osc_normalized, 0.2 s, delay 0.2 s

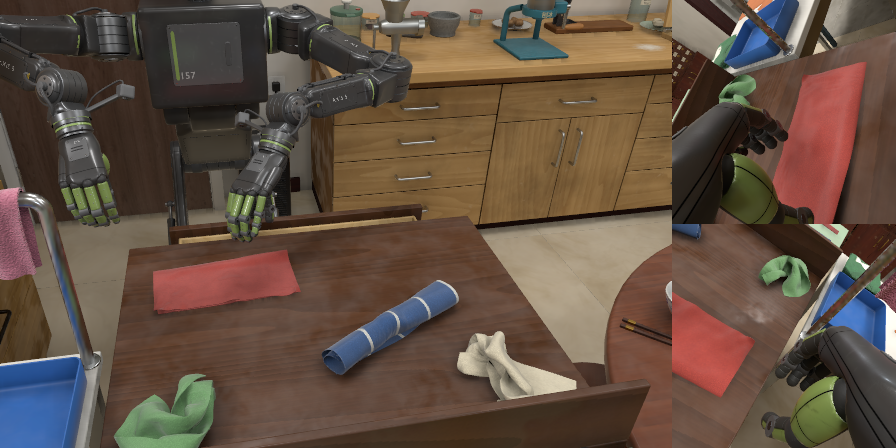R 558 -190 932, -2 17 -99, 100 9 -1, 36, tips 15 21 124, 21 72 125, 4 72 125, -13 73 121, -27 75 109. L 573 56 880, 15 1 -99, -69 72 -10, 72, tips 15 -3 124, 21 -90 125, 4 -90 125, -12 -91 122, -27 -92 108. Base. Camera 1528 6 1496, -82 18 -54, 20 98 1

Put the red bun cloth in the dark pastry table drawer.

[0.000, -0.002, -0.001, 0.000, 0.000, 0.000, 0.25, 0.000, 0.000, 0.000, 0.000, 0.000, 0.000, 0.000, 0.000, 0.000, 0.000, 0.000, 0.000, 0.000, 0.000, 0.000, 0.047, -0.066, -0.004, 0.038, 0.026, -0.164, -0.50, 0.000, 0.000, 0.000, 0.000, 0.000, 0.000, 0.000, 0.000, 0.000, 0.000, 0.000, 0.000, 0.000, 0.000, 0.000, 0.000, 0.000, 0.000]
